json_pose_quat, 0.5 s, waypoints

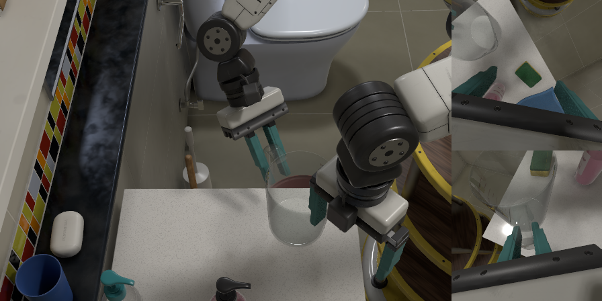R 530 -265 992, 12 59 -80, 98 -20 0, 22. L 600 -51 1111, 0 0 -100, 0 100 0, 110. Camera 976 162 1892, -37 -47 -80, -73 68 -6
{"right": {"position": [0.530, -0.265, 0.992], "rotation": [0.202, -0.733, -0.601, -0.247], "gripper": 0.022}, "left": {"position": [0.600, -0.051, 1.111], "rotation": [0.000, 0.000, -1.000, -0.001], "gripper": 0.110}}

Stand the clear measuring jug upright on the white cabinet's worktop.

{"right": {"position": [0.542, -0.255, 0.944], "rotation": [0.208, -0.745, -0.573, -0.272], "gripper": 0.000}}
